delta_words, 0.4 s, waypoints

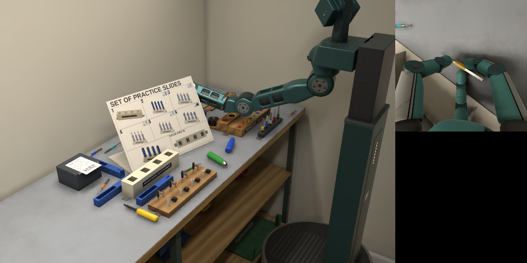R -208 903 1772, -49 83 -28, 72 56 41, 22, tips 0 -27 152, 13 8 152, -13 8 152. Base. Camera 922, -1 46 89, 100 2 0

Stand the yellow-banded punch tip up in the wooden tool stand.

R right 0 tipaway 0 open 3t500500500i503502501m499501500 B500500500
